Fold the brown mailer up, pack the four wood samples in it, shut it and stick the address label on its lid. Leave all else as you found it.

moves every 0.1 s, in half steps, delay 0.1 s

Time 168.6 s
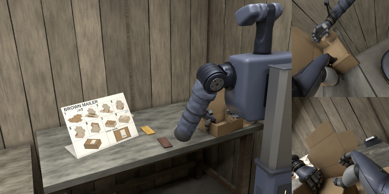C518 R637662646407523473466464587048t515515624i521578625m504579625r488579622l473580610e696644563 L594678617497600498414496450012t515461623i521434625m504435625r488436621l473435609e541641538

Lt500498499
Lt500498500
hold
Rl501498500 Lm500499500
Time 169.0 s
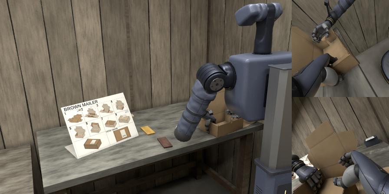C518 R637662646407523473466464587048t515515624i521578625m504579625r488579622l473580610e697644563 L594678617497600498414497450014t515462624i521433625m504434625r488436621l473435609e541641538

L499504503504500494500t501490497i500503500m500501500r500501500
Rt499500499 L499502503509500482500t502480492i500509498m500505499r500502499l500501500
Rl501498500 L498498501512500474500t504471486i499514496m500508498r500504499
L499494503514500474500
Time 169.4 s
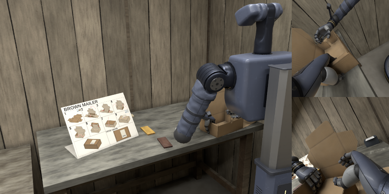C518 R637662646407523473466464587047t515516624i521578625m504579625r488579622l472580610e697644563 L594678617508600504414509450005t516458623i521438624m504437624r488437621l473436609e540642533

Rr496494499 L500492504516500473500t503474487i499511496m500505498l500501500
Rt499499500l501498500 L501492506516500473500m500506498r500503499
L497494508515498475500m500504498
L496500506511496482500i500508497m500502499
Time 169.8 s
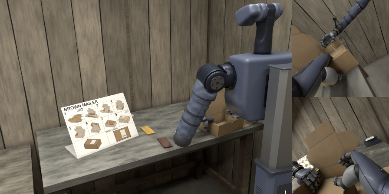C518 R637662646407523473466464587047t515517624i521578625m504579625r488579621l473580609e697644563 L594678617524596513416527454005t516460624i520440623m504440624r488440620l473434609e539643527

Rt498497501l501499500 L496506506508494485500
L496510506507494486500i500507498l500502500
L495516504508496485500t501470485m500501499
L494520505508496483500r500501500
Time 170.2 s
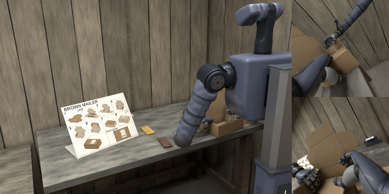C518 R637662646407523473466464587049t515515625i521578625m504579625r488579621l472581609e696644564 L595678617527595516417532455008t517462624i520439623m504440624r488440620l473432609e539643526

Rr495494499l501498500 L494526505508494483500
L493532503508494483500t503468485i500510497m500503499l500502500
L493534503507494481500
hold
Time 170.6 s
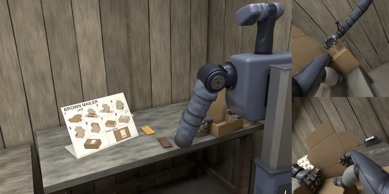C518 R637662645407523473466464587049t515515625i521578625m504579625r487580621l472582609e696644564 L595678617530594518418534455009t517463624i520438624m504439624r487440621l473430609e539643526

Rr496493499l502497500 Ll500502500
Rt499499499
hold
Rl503497501
Rr497493499
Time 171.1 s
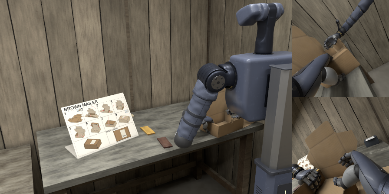C518 R637661646407523473466464587047t515516624i521578625m504579625r487579621l472581609e696644564 L595678617529594518418534454009t517463624i521438623m504439624r487439621l473428609e539643525

L493536503t501473488i500507498m500502499l500502500
Rt498497500l503497500 L493536503506498484500t500477491i500505499m500501500r500501500
Lt500480493i500504500m500500499l499502500
Rl504497500 Lt499482494i500503500m500499500r500501500l499501500
Lt499483495r500501500
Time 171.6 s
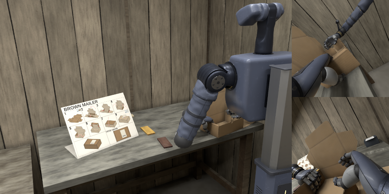C518 R637662646407523473466464587048t515515624i521578625m504579625r487579621l472581609e696644564 L595678617530594518418535455012t518463624i521436624m504438624r487439621l473428609e539643525

Rr497493500l504496500 Lt499484495i500504499
Lt499485495
Li500504499
Rr497492499 Lt499486496m500501500l500502500
